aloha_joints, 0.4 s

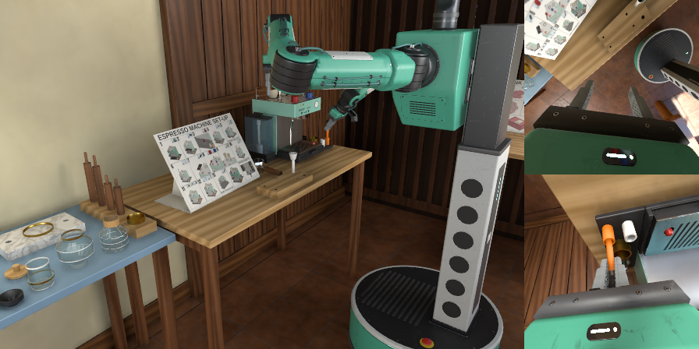R joints 90 52 -122 102 -138 43 78, 663 -317 109, 57 1 -82, -1 100 1, 12. L joints 100 72 -80 121 102 -104 1, 453 361 406, 1 0 -100, -76 -65 -1, 64. Torso joints 668. Base. Camera -387 1460 628, 60 -72 -35, -77 -64 -2
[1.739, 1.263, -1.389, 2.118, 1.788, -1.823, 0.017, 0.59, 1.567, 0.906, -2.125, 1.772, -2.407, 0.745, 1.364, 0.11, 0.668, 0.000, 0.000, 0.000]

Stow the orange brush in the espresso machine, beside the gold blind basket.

[1.739, 1.263, -1.389, 2.118, 1.788, -1.823, 0.017, 0.59, 1.541, 0.900, -2.119, 1.759, -2.431, 0.738, 1.378, 0.00, 0.668, 0.000, 0.000, 0.000]
